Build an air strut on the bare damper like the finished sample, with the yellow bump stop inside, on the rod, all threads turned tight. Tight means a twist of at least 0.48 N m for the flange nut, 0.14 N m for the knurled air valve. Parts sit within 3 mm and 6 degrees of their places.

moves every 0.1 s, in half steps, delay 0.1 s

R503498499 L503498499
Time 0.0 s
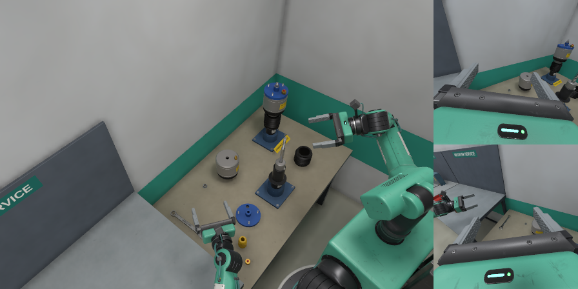C550 R575719438405530508507497600110e674762486 L481759391471507596595511528110e489777248

L501496498
L501486498504502500500
L501470498512502502500e500500500
L502452496520504501500e502500496
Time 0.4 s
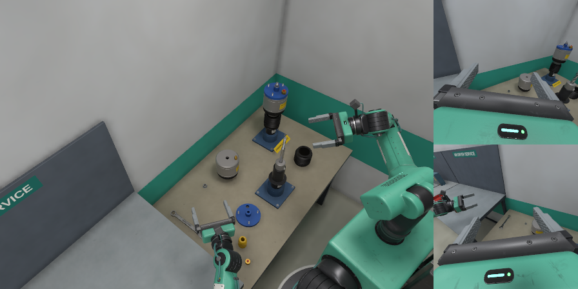C550 R575719438405530508507497600110e674762486 L481757391472505596596510527110e489777248

L506436494526508502500e503498495
L510422490532514503500e506500494
L516414486534520504500e506502494
L525408479532526508500e506500492
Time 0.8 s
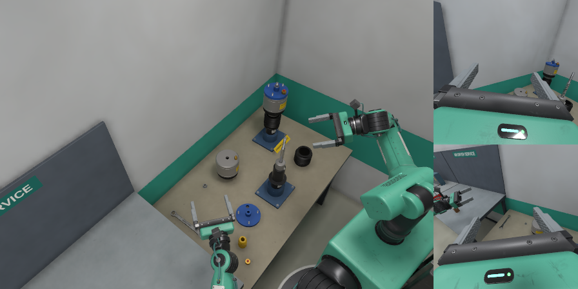C550 R575719438405530508507497600110e674762486 L482743390480485597597507522110e490776247

L536412471528530511500e509502491
L547424466523536512500e510504490
L554442463513540514500e511506488
L555464461499540515500e511504488
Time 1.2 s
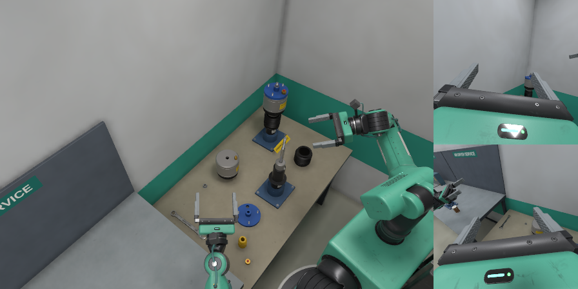C550 R575719438405530508507497600110e674762486 L490726384504467594599512499110e492776244

L550492461483538518500e511502488
L539518462471532516500e512500490
L521540461457524513500e511498488
L499558459444512511500e511496488
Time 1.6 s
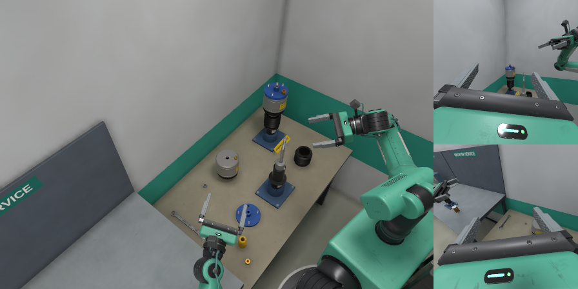C550 R575719438405530508507497600110e674762486 L499726376531482593594521472110e495776242

L474568455439498508500e511492488
L453572448435484504500e512490486
L434570440434470501500e511490488
L423562432437460498500e510490490
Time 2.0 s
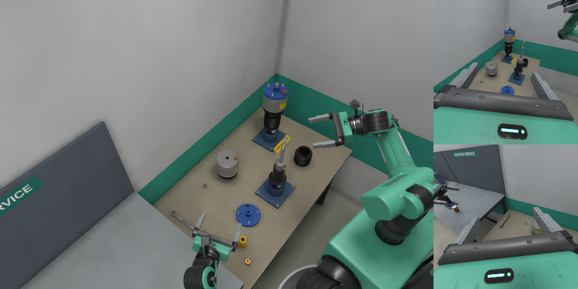C550 R575719438405530508507497600110e674762486 L494739368530520593594513467110e498776238

L418552425444452495500
L420540421452448493500
L424528421458448494500
L434518424465450493500
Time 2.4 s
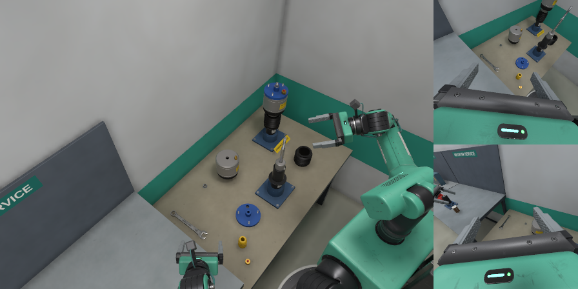C550 R575719438405530508507497600110e674762486 L474751351499559581600501501110e501775236

L447510433473456495500
L461506445481464497500
L475502462488476498500
L489500478494486499500
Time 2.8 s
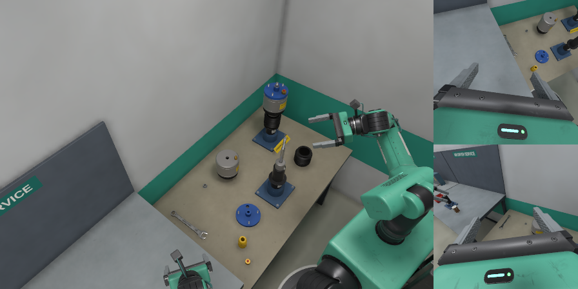C550 R575719438405530508507497600110e674762486 L463754338479572566595500530110e502774235

hold
hold
hold
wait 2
L507496499
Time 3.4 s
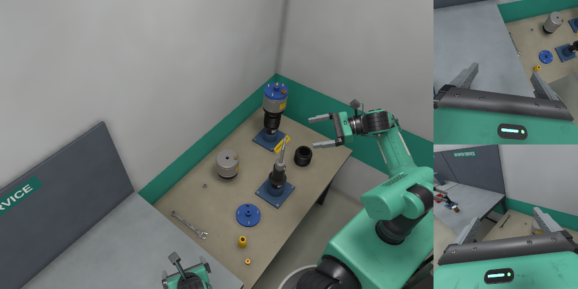C550 R575719438405530508507497600110e674762486 L462754336477573564594500534110e502774235

hold
L504496500
hold
hold
R488490493500500496500
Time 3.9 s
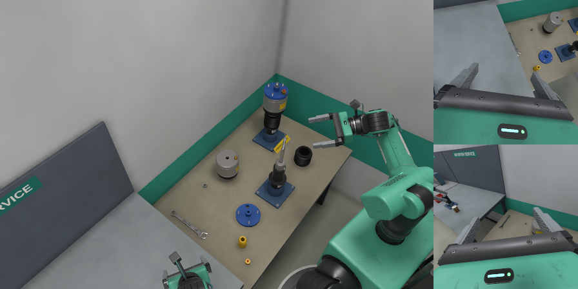C550 R575719438405530508507497600110e674762486 L463753336477573564594500534110e502774235

R470480489499500488500
R456472481498500483500 L501498498
R453474477498502483500
R464480474499504488500
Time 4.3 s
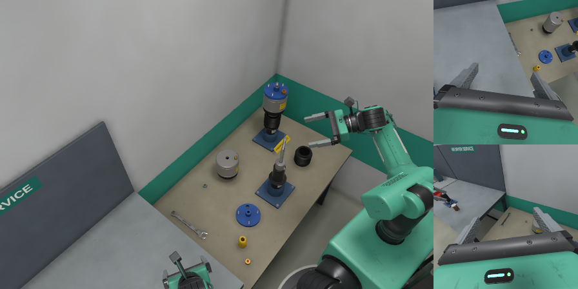C550 R570716436407537508507497600110e664755487 L463753336477573564594500534110e502774235

R478490477503506495500
R492496485
hold
hold
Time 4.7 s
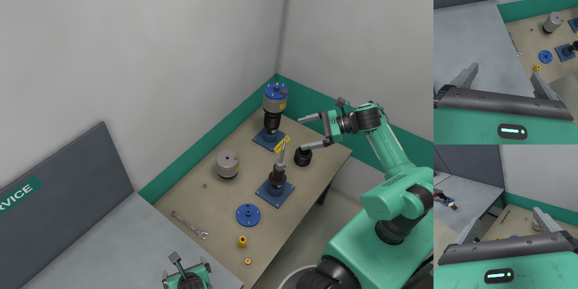C550 R563713432410542511510496599110e653746487 L462753336477573564594500534110e502774235

R504498502
hold
hold
R505498498
R507498499
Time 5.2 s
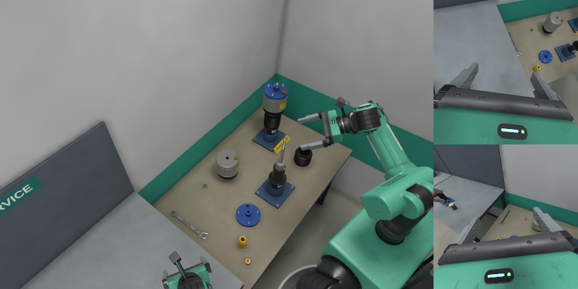C550 R563713432410542511510496599110e653746487 L462753336477573564594500534110e502774235

hold
R504498500
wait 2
B502498499
B506491498
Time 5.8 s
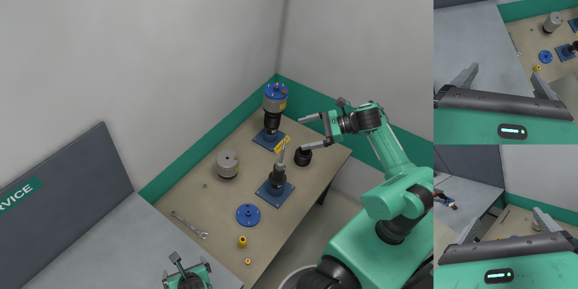C550 R564713432410542511510496599110e653746487 L462753336477573564594500534110e502774235

B513481496
B521471494
B527462492
B532454490
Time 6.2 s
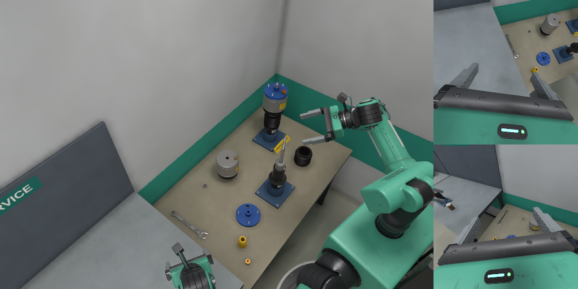C550 R566713437410542512511495599110e658746495 L464754343478573565594500533110e503774244

B535449489
B537446488
B538446488
B538447488
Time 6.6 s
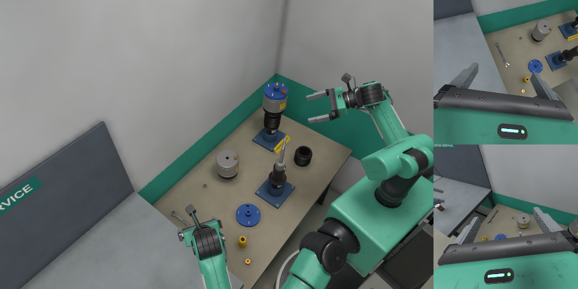C550 R578713467410542514514496599110e670746518 L473753375480573565595500530110e508774272

B535450489
B531454490
B527461492
B521470494
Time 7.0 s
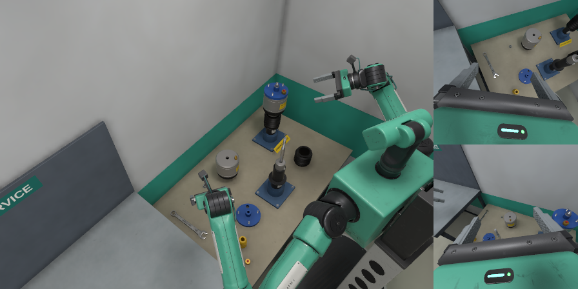C550 R590713493411542517517496598110e684746541 L482753405482573566596500527110e514774301

B515480495
B507490497
hold
hold
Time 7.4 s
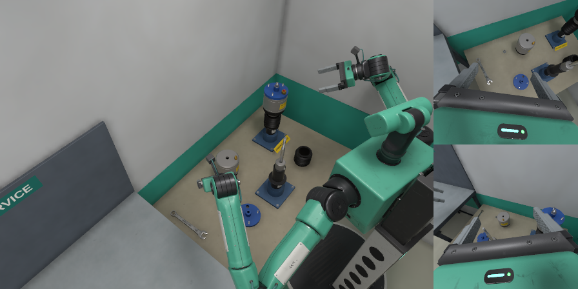C550 R596713505411541519519496598110e690746551 L487753419483573566597500525110e517774313

hold
hold
hold
hold
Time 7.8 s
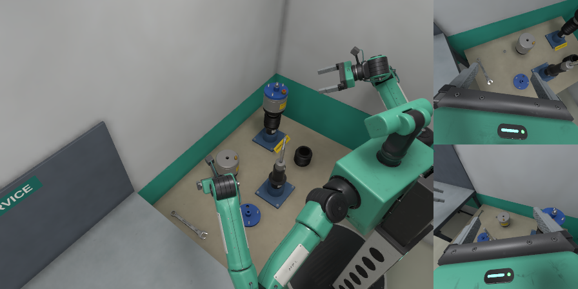C550 R596713504411542519519496598110e690746551 L486753418483573566597500525110e517774313

hold
R494518500496490500500
R484542502491480501500
R478568506487472501500
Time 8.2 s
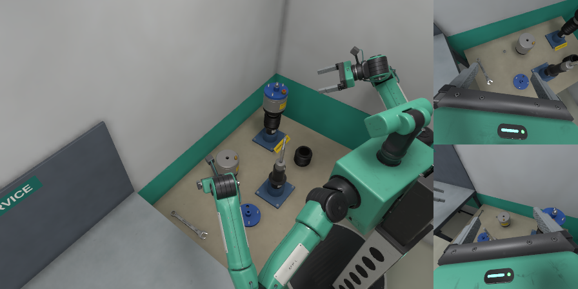C550 R595714504411542516516497599110e690748551 L486753418483573566597500525110e517774313

R475582507487468501500
R477596508487466501500
R483602510487466501500
R488608512487468499500
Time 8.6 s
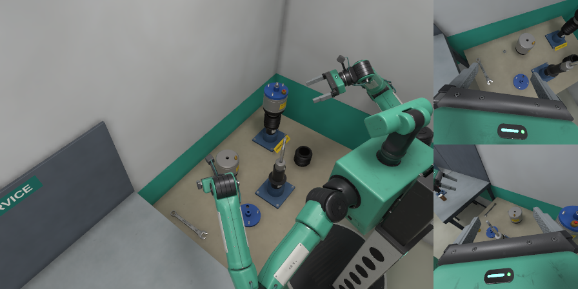C550 R590728505409542495497505600110e695770549 L486753418483573566597500525110e517774313

R494608515490470498500
R499608517493472497500
R504608517494476498500
R508608516496478498500
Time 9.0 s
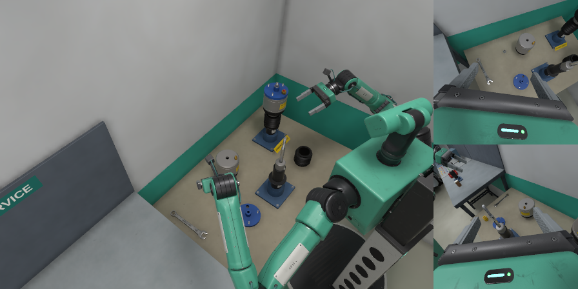C550 R587754508415542469472514595110e704790542 L486753418483573566597500525110e517774313

R514608519499480497500
R517608522499482497500
R520608524501486498500
R525608523503488497500
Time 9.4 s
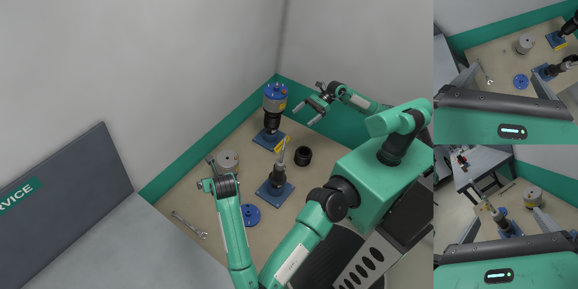C550 R589775512420542457460517590110e712802534 L486753418483573566597500525110e517774313

R527606524505490498500
R530604526504492500500
R535604526506494500500
R537602526507496499500
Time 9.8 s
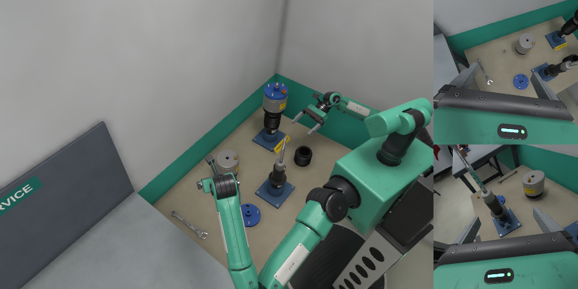C550 R595800517425544450452515586110e720809526 L486753418483573566597500525110e517774313

R539602527509498499500
R542602529511500500500
R547600528510502502500
R549598527512504503500
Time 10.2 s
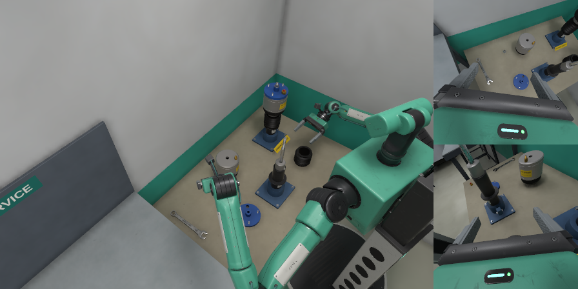C550 R603822523426547451450510586110e729812519 L486753418483573566597500525110e517774313

R547594526512506503500
R542578524513506501500
R532556518508506501500
R518530508504504500500
